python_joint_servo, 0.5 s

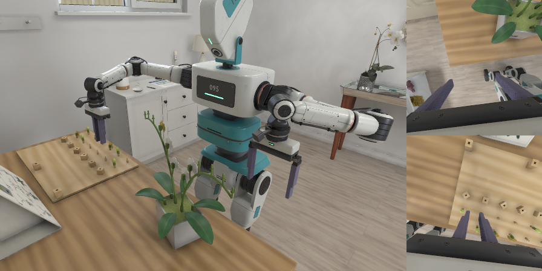R joints 105 71 -110 97 -86 82 19, 456 -422 156, 4 1 -100, 9 -100 -1, 28. L joints 127 93 -112 136 -80 102 -135, 280 359 218, 0 0 -100, 0 -100 0, 128. Torso joints 392. Base. Camera 929 673 713, -66 -61 -43, -69 72 2
right.servo_j([1.840, 1.245, -1.913, 1.684, -1.504, 1.434, 0.331])
right.gripper.move(0.028)
left.servo_j([2.223, 1.618, -1.960, 2.375, -1.398, 1.772, -2.360])
left.gripper.move(0.128)
torso.move(0.392)
base.move(0.000, 0.000, 0.000)

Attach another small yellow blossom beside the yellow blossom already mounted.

right.servo_j([1.735, 1.312, -1.930, 1.529, -1.529, 1.326, 0.100])
left.servo_j([2.223, 1.618, -1.960, 2.376, -1.399, 1.772, -2.360])
